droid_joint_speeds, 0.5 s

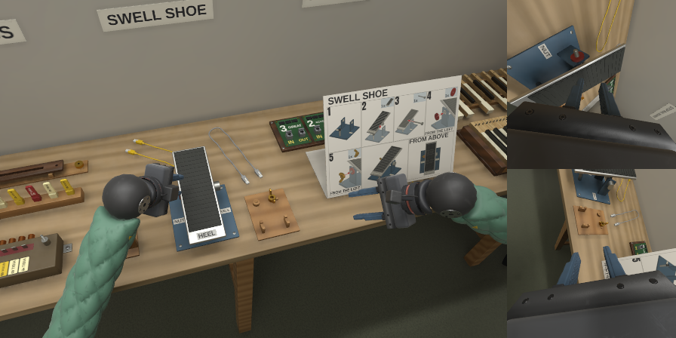R joints 67 56 -45 127 -102 72 -34, 706 -173 166, 52 54 -67, 80 -3 60, 43. L joints 63 41 -37 101 -110 79 99, 899 223 156, 55 -47 -69, 59 -36 72, 29. Torso joints 482. Base. Camera 316 224 881, 61 -21 -77, -31 -95 2

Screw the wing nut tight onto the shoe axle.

[0.00, 0.00, 0.00, 0.00, 0.00, 0.00, 0.00, 0.61, 0.26, -0.16, -0.34, 0.14, -0.37, 0.27, -0.13, 0.73, 0.000, 0.000, 0.000, 0.000]
